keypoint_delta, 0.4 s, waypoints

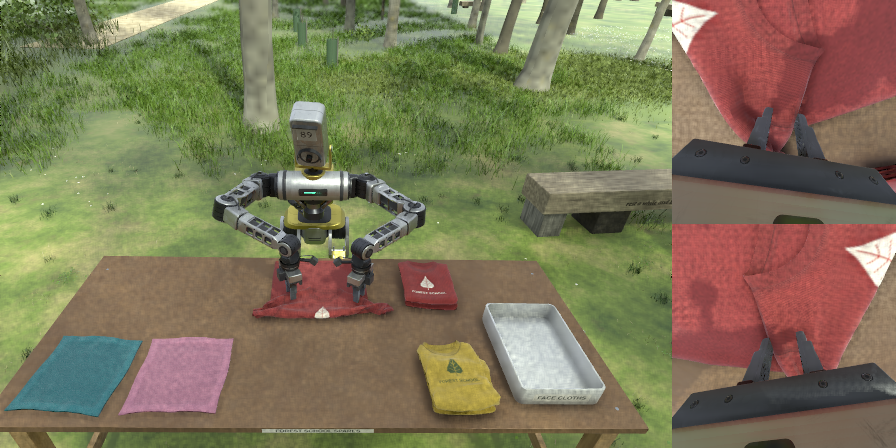R -139 1026 1123, 0 100 0, 43 0 -90, 34. L 106 1028 1113, 0 100 0, 50 0 86, 32. Base. Camera 1803, 1 54 84, 100 -2 0

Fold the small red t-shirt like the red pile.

R500504500500500500500500500 L499504499501500501501500501 B500500500
